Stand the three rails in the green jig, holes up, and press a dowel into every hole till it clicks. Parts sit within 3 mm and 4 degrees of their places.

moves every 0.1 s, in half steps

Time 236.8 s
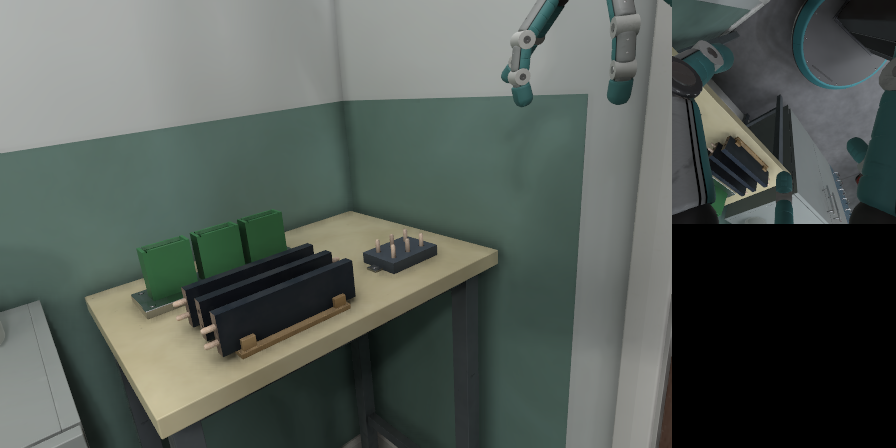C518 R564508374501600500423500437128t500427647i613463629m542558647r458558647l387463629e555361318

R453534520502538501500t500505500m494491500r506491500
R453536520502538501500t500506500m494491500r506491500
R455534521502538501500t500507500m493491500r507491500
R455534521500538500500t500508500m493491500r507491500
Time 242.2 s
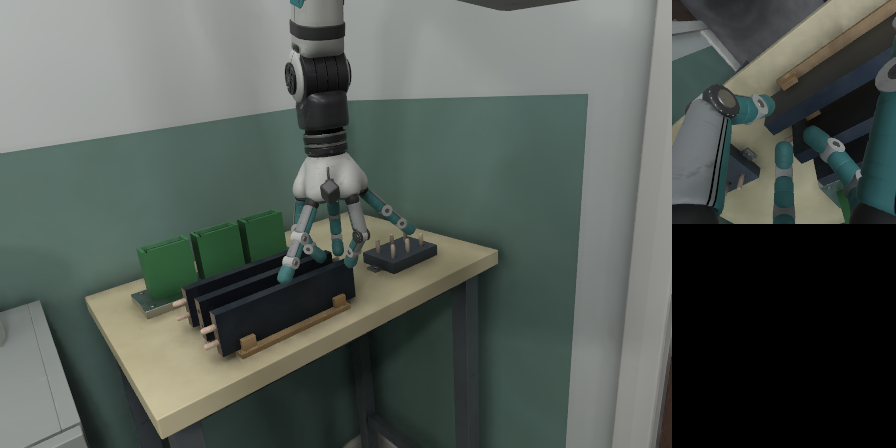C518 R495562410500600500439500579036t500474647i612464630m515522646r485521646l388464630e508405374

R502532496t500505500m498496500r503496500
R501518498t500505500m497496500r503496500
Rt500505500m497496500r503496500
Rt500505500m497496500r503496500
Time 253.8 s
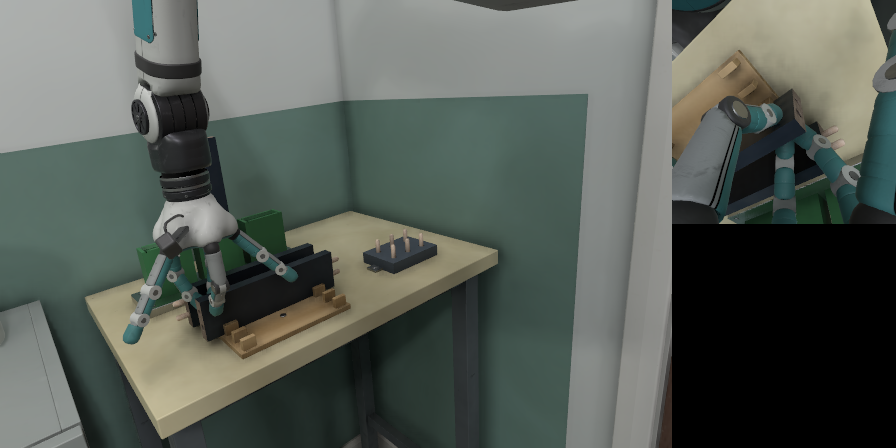C518 R450567393500600500440500580013t500484646i608465633m508512646r493512647l392465634e480412361

R509472504i494502505l506502505
R518444513i494502505r503492496l506502505
R529420523i494502504l506502504
R541408530i497501502m498494497r503491496l503501502
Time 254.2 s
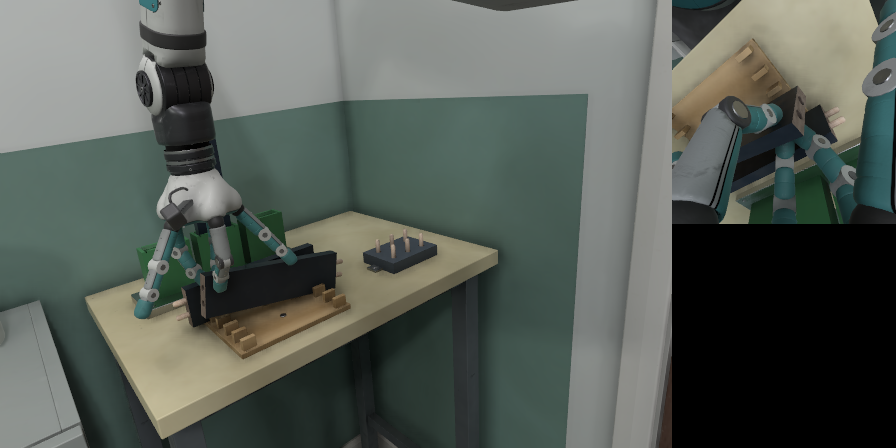C518 R453557395499600500440500580013t500484646i601467639m507511646r493511647l400467640e485404360

R553406538i499500501l502501501
R561412544i497501502m499494497l503501502
R566422548
R567432551i498500501r502491495l504501502
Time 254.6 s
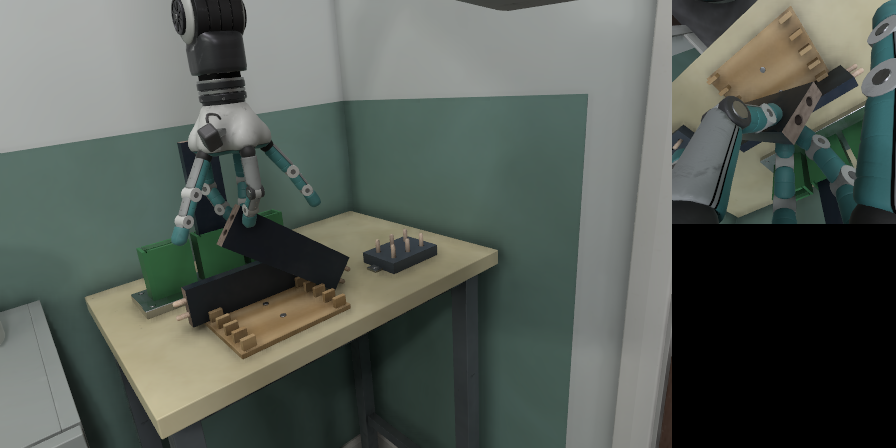C518 R465539404499600500440499580012t500484647i598468641m507511646r493511647l403468642e497391358

R559448543
R546464533i499500500m500494498
R525480516i498501501r501492496l502501501
Ri497501501l503501501
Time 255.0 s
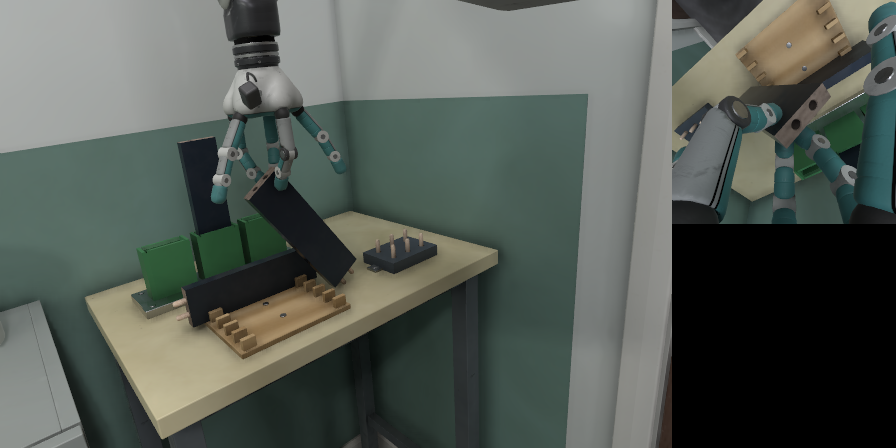C518 R475531412499600500440500580012t500483647i596469642m507511646r493511647l406469643e505386359

R501498498i497501502
Ri497501502r501491496l503501501
R501494498500500500500t500514492i498501501m498492496r503488494l500501500
R497472496496500505500t500526482i502500499m492483488r510480485l496499498
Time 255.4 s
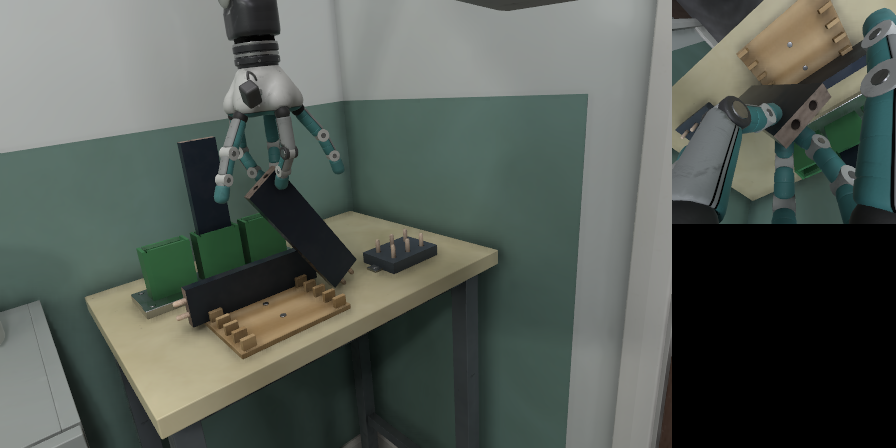C518 R475530412500600500440500580012t500483647i593470644m507511646r493510647l410471644e505386358

R494446493493500510500t500536469i502500498m485474477r516471474l497499498
R489418490489500515500t500538466i500500499m484473475r517470471l499500500
R484402492485500517500i498500501m485473476r516470472l502501501
R470398499483500523500i497501502l503501502
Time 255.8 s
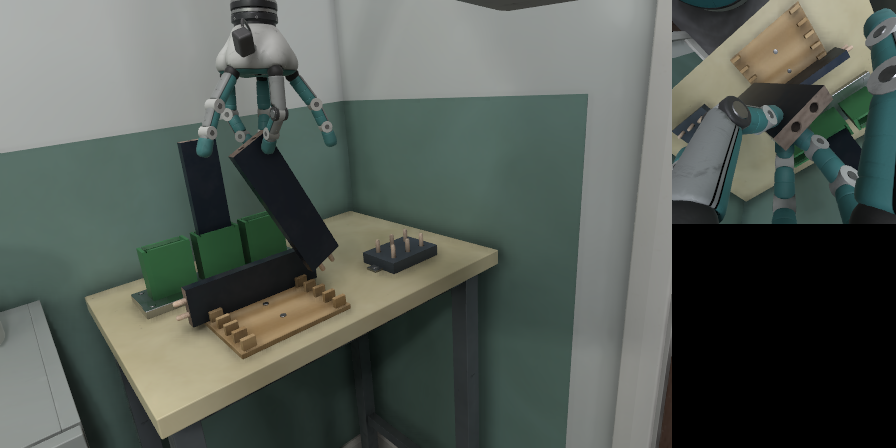C518 R472515410490599492440500580009t500485646i593470643m506510645r494510646l407470643e510379353

R455406506481500526500t500537468i497501502m486473477
R437422517479500526500t500536468i497501501l502500501
R423442528479500526500
R412466536480500524500
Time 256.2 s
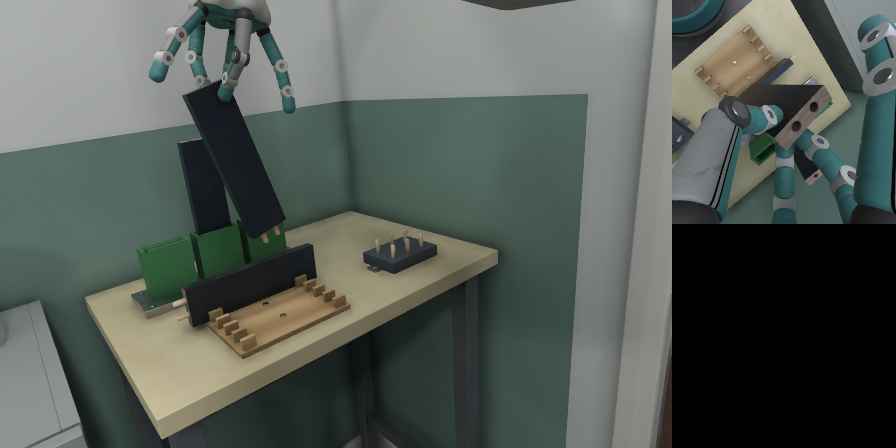C518 R459499413472594478440501580009t500485645i589471645m506510645r494510646l410471645e511379353

R410482542480500524500
R406492544483500523500m487472477r515469472
R409498548486500520500
R415502555491500515500
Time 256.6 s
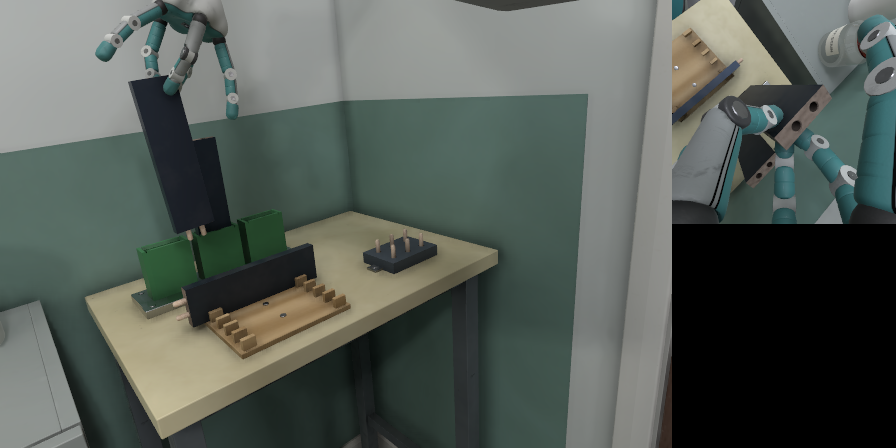C518 R439496422459585467439502579009t500485645i589471645m506510645r494510646l410471645e504393364

R425506560492500512500
R448514549
R472522531
R491514514m488472477
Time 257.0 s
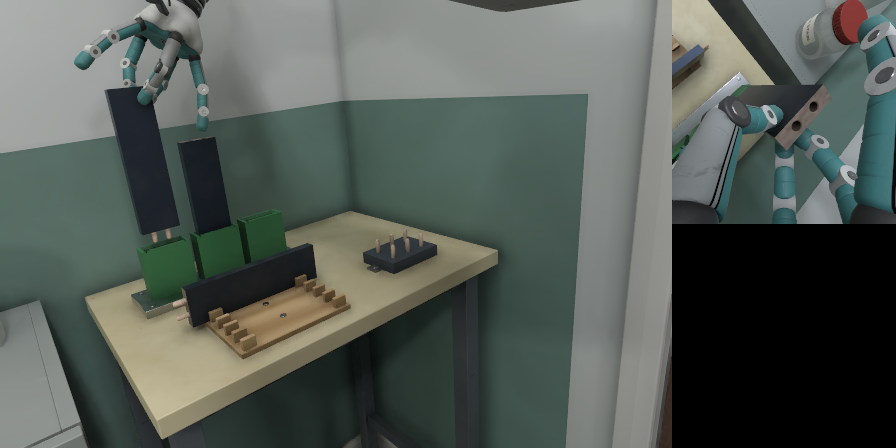C518 R426500433455581463439502579009t500485645i589471645m506510645r494510646l410471645e499409372

hold
hold
R501498498
R501500498t500537467m489472478r514469472
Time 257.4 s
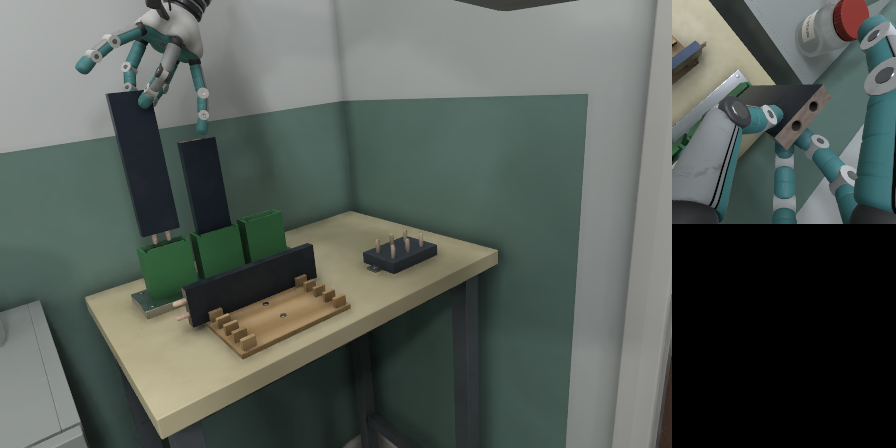C518 R426500433455581464439501579009t500485645i589471645m506510645r494510646l410471645e499410373

R501508498501502503500
R502514496
R502518496502500501500
R502520496
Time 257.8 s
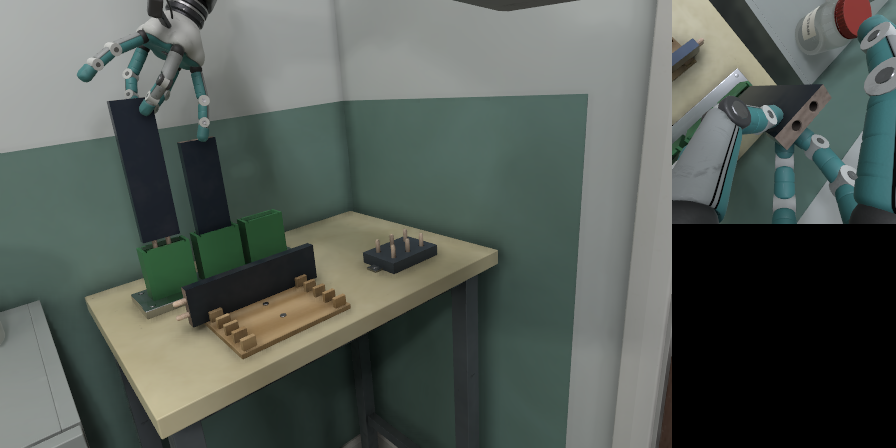C518 R426503433454581465440500580009t500485646i589471645m506510645r494510646l410471645e499411373

R502522496
R502526496
R501536498m490472479r513469473
R501546498
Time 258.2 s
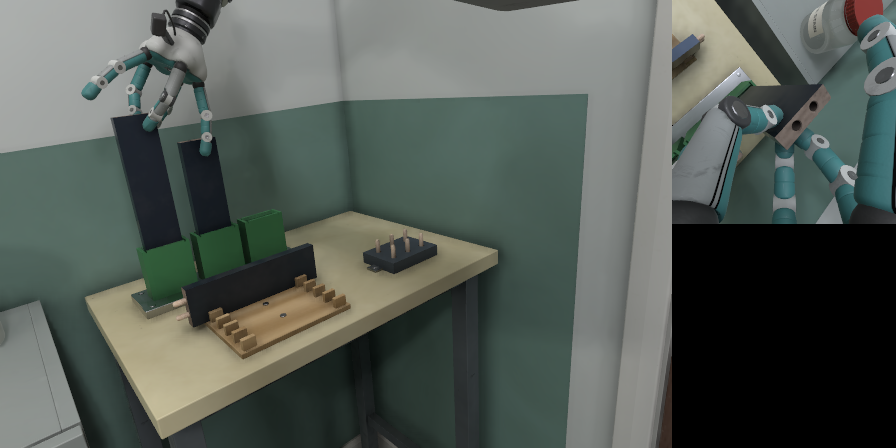C518 R426510433454581465439500579009t500485646i589471645m506510645r494510646l410471645e498415374

R501550498
R503548499
R504536497
R502522496
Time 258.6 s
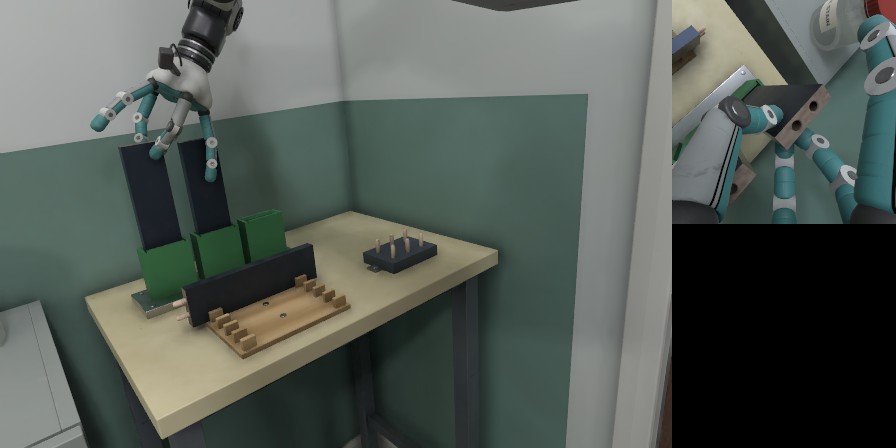C518 R426520433454581465439500579009t500485646i589471645m506510645r494510646l410471645e497421376

R502508496
R501500498
Rm491472479r512468473
hold
Rt500530477m490480485r513476481
R501500498t500511494m498492496r503491495
Rt500499500m501500500r499500500
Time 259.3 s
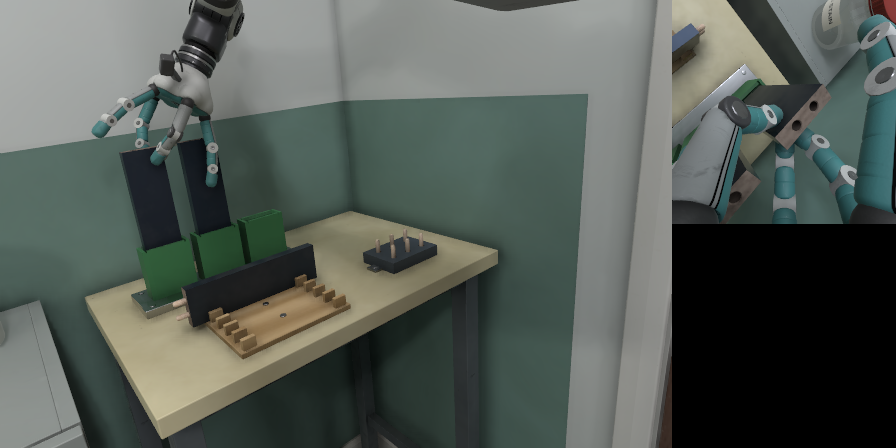C518 R426522433454581465439500580010t500484646i589471645m507510645r494510646l410471645e497422376

Rr499500500
R502494496m500501500r499500500
R502472496t500500499m500501499r499500499
R505448498t500498499m502502499r498502499
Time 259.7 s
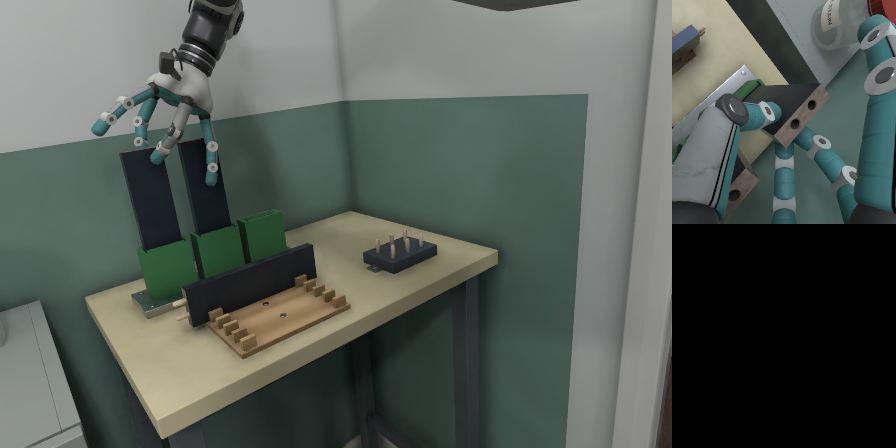C518 R426520433454581465439500580015t500482646i589471645m507512645r492512647l410471645e497421376

R526432497504500497500t500494499i508497496m506506500r495507499l492498496
R551436495505500494500t500489500i513496493m508510501r491511499l487496492
R577466492510500489500t500493501i513496492m506508502r493509501l484495490
R595502491512500484500t500497501i513496491r496505501l487496491
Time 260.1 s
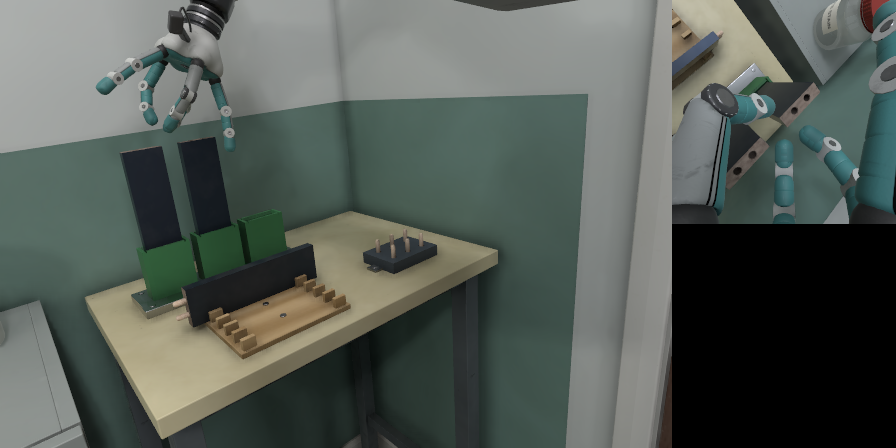C518 R436509433457585468440499580035t500473646i600467639m514520646r485520646l399467638e502407372

R599530491514500480500i511496491l490497492
R592544492515500478500i509497493m501501500l493498494
R586558492515500476500
R579566493518500475500
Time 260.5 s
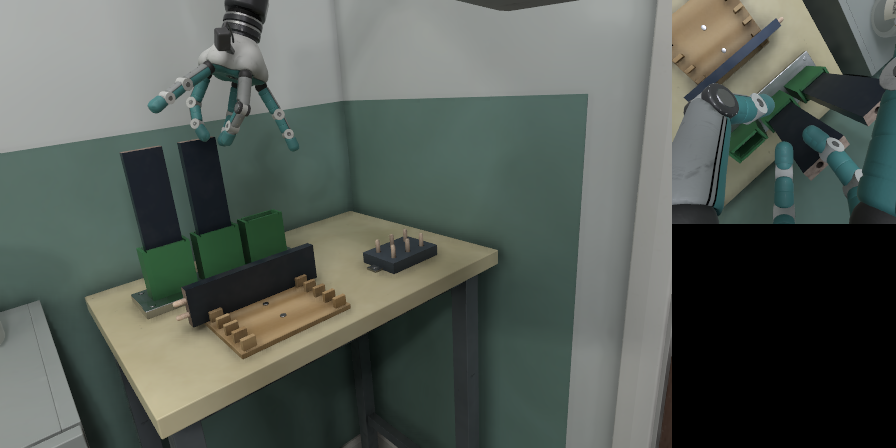C518 R456518432470593478440500580038t500473647i612463630m515521646r484522646l388464630e507399370

R570576491518500475500
R564580490518500475500
R562584491518500475500
R556586493518500475500
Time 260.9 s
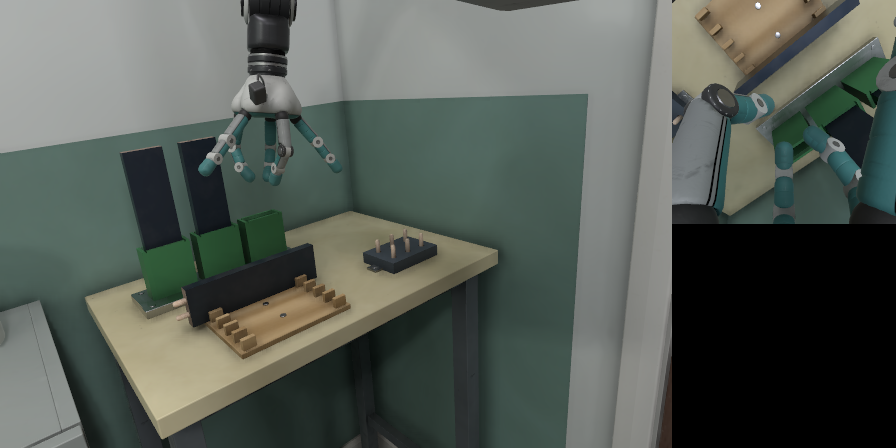C518 R471536431487599491440500580038t500473647i612463630m516522646r484522646l388464630e507401371

R547590493516500479500
R536592493512500484500
R522578495507500490500
R510558498504500495500
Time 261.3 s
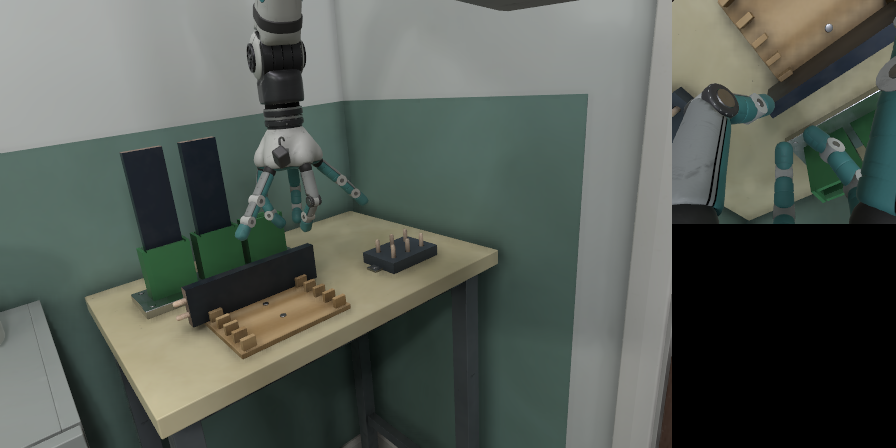C518 R479554431499600499440500580038t500473647i612463630m516522646r484522646l388464630e504410375

R504530497
hold
hold
hold
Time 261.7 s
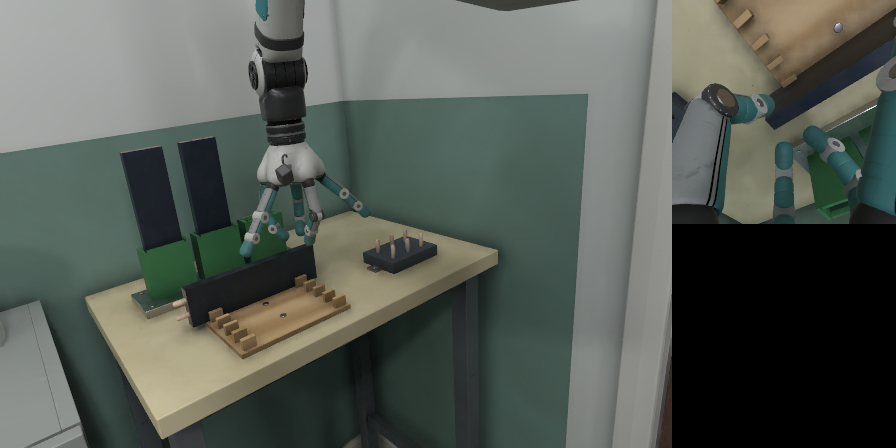C518 R479558430500600500440500580038t500473647i612463630m516522646r484522646l388464630e503413376

hold
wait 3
R501516498t500503500m498498500r502498500
R500536500t500505500m498497500r502496500
R501542498t500505500m498496500r503496500
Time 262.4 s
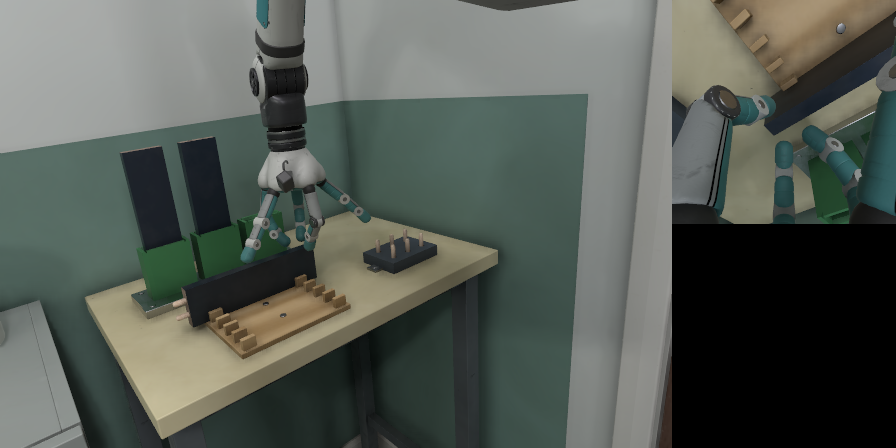C518 R479562431500600500440500580034t500475647i612463630m515520646r485520646l388464630e503416377

R501532498t500505500m498496500r503496500
R501518498t500505500m497496500r503496500
Rt500505500r503496500
Rt500505500m497496500r503496500
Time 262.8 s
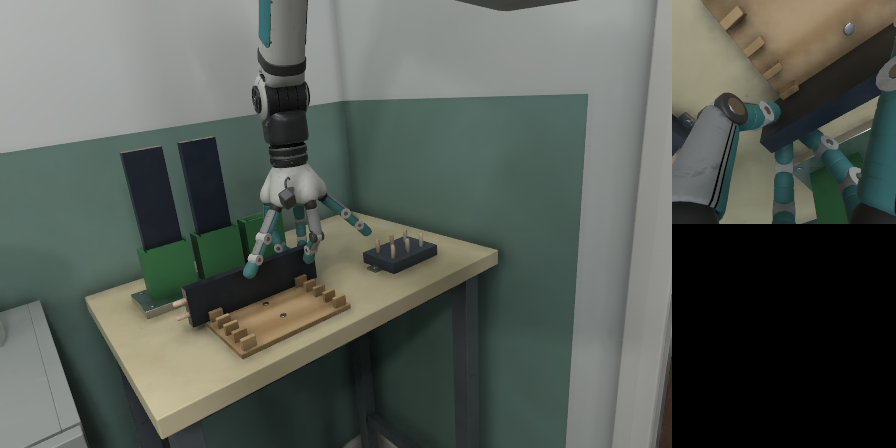C518 R479567431500600500440500580022t500482647i612463630m512516646r489516647l388464630e502420378

Rt500505500m497496500r503496500
Rt500505500m497496500r503496500
Rt500501500m500499500r501499500
Rt500504498m498497498r502497498l501500500
